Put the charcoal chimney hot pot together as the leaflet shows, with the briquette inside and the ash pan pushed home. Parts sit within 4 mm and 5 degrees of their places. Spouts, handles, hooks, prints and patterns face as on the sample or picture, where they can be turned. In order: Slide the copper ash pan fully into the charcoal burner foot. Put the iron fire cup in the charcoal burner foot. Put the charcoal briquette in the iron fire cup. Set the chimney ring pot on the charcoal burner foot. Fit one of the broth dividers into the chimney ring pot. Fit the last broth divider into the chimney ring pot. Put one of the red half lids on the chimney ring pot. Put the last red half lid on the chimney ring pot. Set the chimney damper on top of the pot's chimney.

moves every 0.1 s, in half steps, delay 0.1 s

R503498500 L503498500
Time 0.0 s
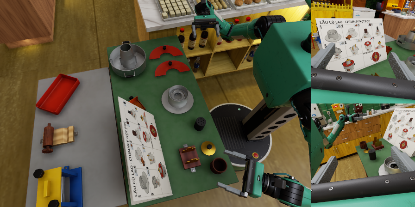C561 R560673445498508400400503502110e625732522 L552677280407507536537504593110e677730255

R503494500 L503494500
R502480501e499482502 L502480501e498482499
R502462501e497464500 L502462501e498464499
R502450501e496452502 L503448500e497452497
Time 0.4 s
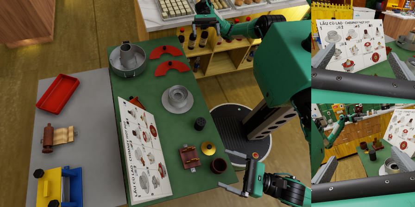C561 R560669445498508400400504502110e624728523 L552673280407507537537504593110e676726254

R503448500e496452502 L503448500e497452495
R503450500e496454502 L502450501e497454497
R503460500e501458498 L502460501e502458501
R502474501e509470495 L503474500e506468508
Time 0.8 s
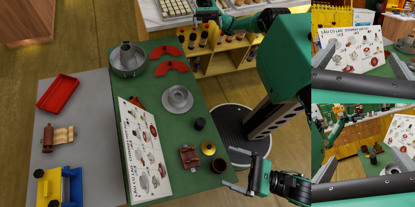C561 R560660445498508400400503502110e623721523 L552664280407508537537504593110e676719254

hold
hold
hold
hold
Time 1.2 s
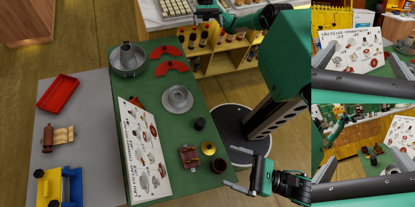C561 R560658445498508400400504502110e625717522 L552662280407507537537504593110e677715255

R503498500
B499498504
B498492516
B496483534
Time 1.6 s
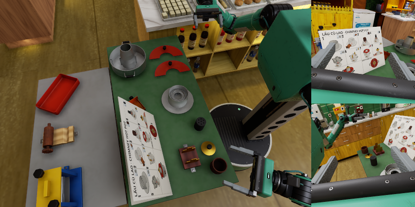C561 R559658444499508400400504501110e624717522 L553662279407507536536504593110e677715255

B495475550
B493469561
B493467567
B493466569
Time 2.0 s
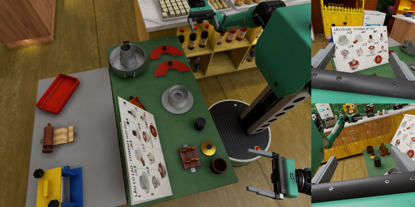C561 R553658439516508402401504484110e602717526 L575662275402507519520504598110e702715273

B493469564
B494474552
B496482537
B498491519
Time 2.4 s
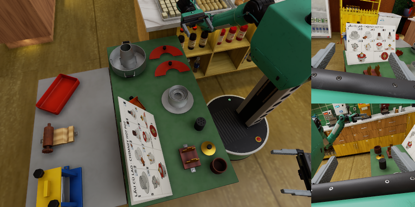C561 R548658433530508405405504470110e586717527 L594662274400507505505504600110e718715289

hold
hold
hold
hold
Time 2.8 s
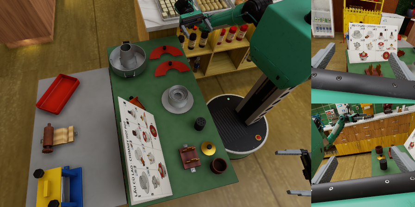C561 R547658431532508406405504468110e582717526 L596662273400507503503504600110e722715293

hold
hold
hold
hold
Re504480524
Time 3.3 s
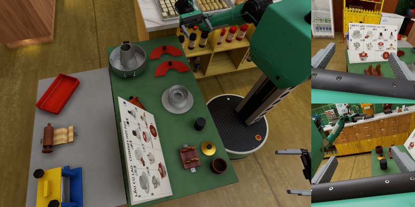C561 R547658432532508406405504468110e582717526 L596662274400507503503504600110e722715293

Re509452552
Re512432567
Re510426566
Re509422562
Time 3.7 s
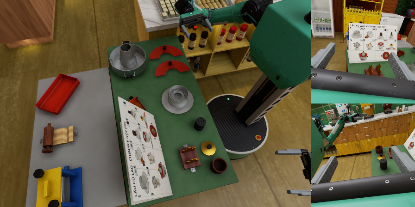C561 R547658432532508406405503468110e583709535 L596662274400507503503504600110e722715293

Re508422556
R502500501e506422549
R502500501e505422544
Re503430534
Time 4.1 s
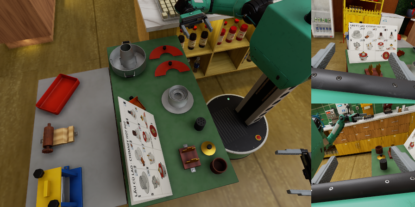C561 R547658432533508406405503468110e585689549 L596662274400507503503504600110e722715293

hold
hold
hold
R494506495504500501460 L494504511500502500460
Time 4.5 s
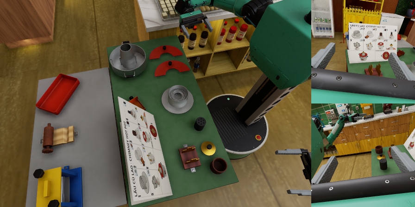C561 R547658432532508406405503468110e586684551 L596662274400507503503504600110e722715293

R485516490509498502460 L485510524500504497460
R468528482515496504460e455428504 L470518543499508494460
R458538475519494508476 L460524555501510493460
R455538479519496508500e444402498 L462524555501510493469
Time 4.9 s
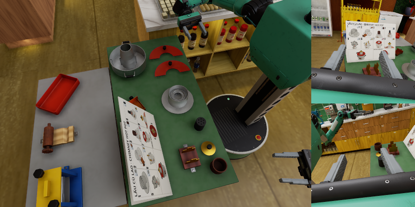C561 R542662429534515407406504466055e577670551 L591665280401510507507504600051e720713289

R465530486515498507500e459458487 L473520542499508494500
R475522490512498505500e467516478 L479514535498506496500
R478520489512498505500e469544472 L479512535498506496500
R476522488512498505500e468556466 L478514533501506496500
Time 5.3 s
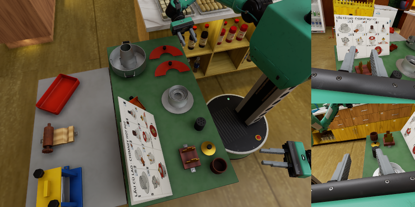C561 R535668425536527410407503464051e570669548 L585670289402514512513504599031e716712286

R470526486513496506500e464558459 L474516538501506496500
R457538477518494510500 L461526556501510493500
R439552470525494513500 L445536576498514490500
R427560466530494514500 L437542585499516489500
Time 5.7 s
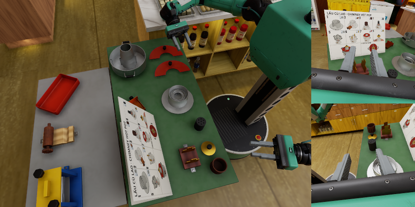C561 R527675422537539415408502461051e560680537 L577674299403518518519503598031e708712281

R426560467530494514500 L436542587499516489500
R429560467530492514500 L439540589497516487500
R430558468531492516500 L439538589497518487500
R427558468530492517500 L439540589496518489500
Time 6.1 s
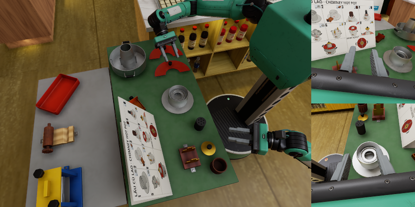C561 R511688414537559428410503456051e546685520 L563683317408527528530503595031e687718280

R426558467529494519500 L438542587498516490500
R427560468529494519500e450488425 L438540587496516489500
R426558470529494519500e452482424 L439540589497516487500
R425558471529494519500 L437540588496516489500
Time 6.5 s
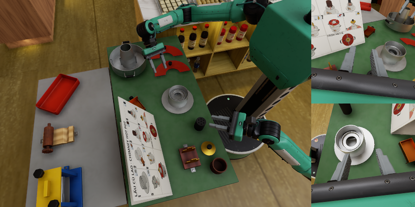C561 R497699408533575442412502453051e538685508 L552691333413534537540502592031e672724284

R426558470527492517500 L437540588496516489500
R425556469527492517500 L438540587496516489500
R425556469527492520500 L440540585495516491500
R423558470529494521500 L438540587495516491500
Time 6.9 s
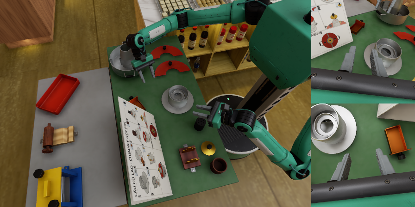C561 R479713401525589463415502448051e528681486 L536701353422543546551501586031e648728295

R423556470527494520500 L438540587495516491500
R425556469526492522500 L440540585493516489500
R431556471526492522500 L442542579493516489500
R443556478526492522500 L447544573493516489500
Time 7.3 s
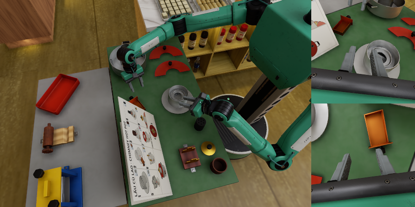C561 R465723396515597480417502444051e524677471 L525709369430549552560501580031e635727302

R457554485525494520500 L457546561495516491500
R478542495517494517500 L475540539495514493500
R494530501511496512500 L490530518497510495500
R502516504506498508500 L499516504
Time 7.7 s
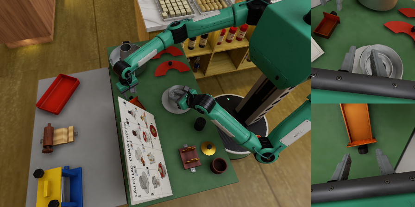C561 R455734393502600498420501440051e524676456 L515719382440556557569500572031e623724309

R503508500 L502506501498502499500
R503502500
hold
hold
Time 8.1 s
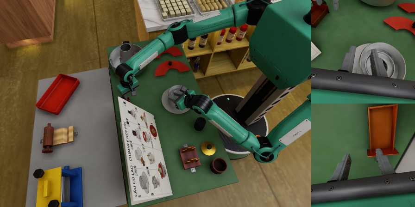C561 R455736393500600500421500439051e524676456 L515721383442558558570500571031e622724309

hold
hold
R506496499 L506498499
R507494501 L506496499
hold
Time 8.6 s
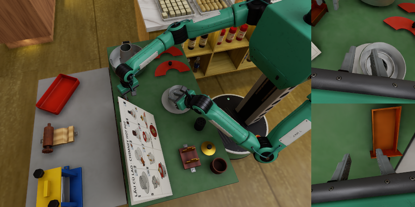C561 R455736393500600500420500439051e524676457 L515721383442558558570499571031e622724309

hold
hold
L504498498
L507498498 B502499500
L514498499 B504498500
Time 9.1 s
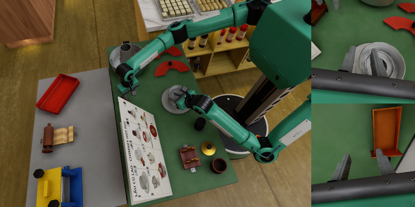C561 R455736393500600500420500439051e524676457 L515720382442558558570500571031e623724309

L518498500 B507496500
L523500498 B509494500
L527498496 B512493500
L528498497 B512493500
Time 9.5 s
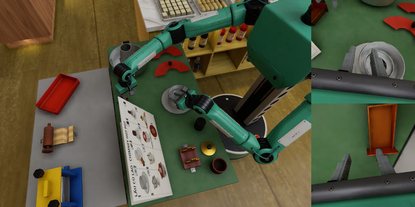C561 R451736393500600500420500439051e520676457 L515721382442558557570499571031e621726308

R503498500 L528498497 B512493500
L528498497 B511493500
L525498498 B509494500
L517498498 B506496499
